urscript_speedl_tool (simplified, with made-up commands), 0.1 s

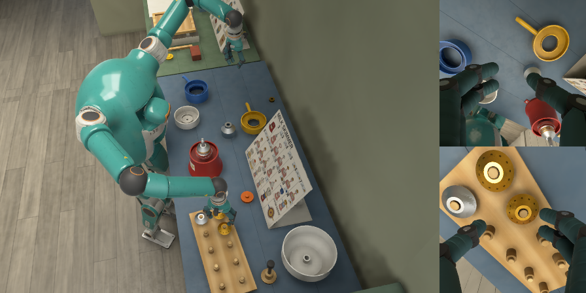R -52 1378 740, 1 100 1, 96 0 -28, 63, tips 0 -41 146, 12 39 147, -12 39 146. L 25 1147 1424, 0 100 1, 67 0 -74, 33, tips 0 26 145, 12 -25 146, -12 -24 146. Base. Camera 1470, -3 78 63, 100 4 0

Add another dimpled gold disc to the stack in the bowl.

right: speedl(in_tool([-0.016, 0.034, 0.044, 0.01, 0.00, -0.10]), a=5)
right: rq_move(127)
right: set_thumb([0.000, 0.000, 0.000])
right: set_index([0.000, 0.000, 0.000])
right: set_middle([0.000, 0.000, 0.000])
left: speedl(in_tool([0.000, 0.000, 0.000, 0.00, 0.00, 0.00]), a=5)
left: rq_move(188)
left: set_thumb([0.000, 0.000, 0.000])
left: set_index([0.000, 0.000, 0.000])
left: set_middle([0.000, 0.000, 0.000])
set_base([0.000, 0.000, 0.00])
